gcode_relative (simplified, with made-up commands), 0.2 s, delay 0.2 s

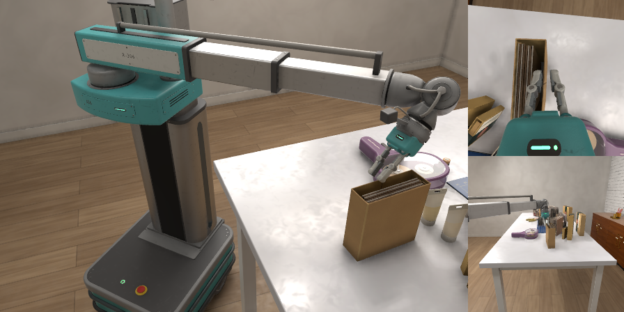R 177 848 180, 56 -40 -73, -58 -82 0, 13. Camera 893 909 676, -72 -41 -55, -47 88 -5

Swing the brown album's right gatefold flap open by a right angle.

G91 G1 X0.2 Y0.1 Z-3.4 A1.1 B1.0 C-1.0 S12.8
